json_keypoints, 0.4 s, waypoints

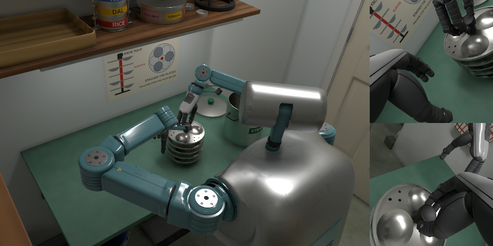R 553 -84 183, 0 0 -100, -25 97 0, 28, tips 16 26 124, 21 70 125, 4 69 125. L 511 79 192, 0 0 -100, -94 34 0, 70, tips 15 -5 124, 21 -89 126, 4 -89 125. Base. Camera -269 620 1042, 60 -51 -62, -61 -79 6
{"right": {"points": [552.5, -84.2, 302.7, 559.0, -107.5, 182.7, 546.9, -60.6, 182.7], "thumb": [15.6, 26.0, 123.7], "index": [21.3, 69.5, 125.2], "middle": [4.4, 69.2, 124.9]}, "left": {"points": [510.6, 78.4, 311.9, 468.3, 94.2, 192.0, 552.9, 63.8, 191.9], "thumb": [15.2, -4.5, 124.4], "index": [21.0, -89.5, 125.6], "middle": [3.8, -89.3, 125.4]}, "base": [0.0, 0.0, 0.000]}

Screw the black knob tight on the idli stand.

{"right": {"points": [553.1, -83.5, 300.3, 547.6, -98.7, 180.3, 559.0, -68.3, 180.3], "thumb": [17.5, 50.4, 115.6], "index": [20.4, 52.8, 120.0], "middle": [4.5, 61.6, 121.9]}, "left": {"points": [510.6, 78.3, 312.0, 468.4, 94.1, 192.0, 552.8, 63.7, 191.9], "thumb": [15.3, -4.3, 124.4], "index": [21.0, -90.1, 125.5], "middle": [3.8, -88.8, 124.9]}, "base": [0.2, 0.2, 0.000]}
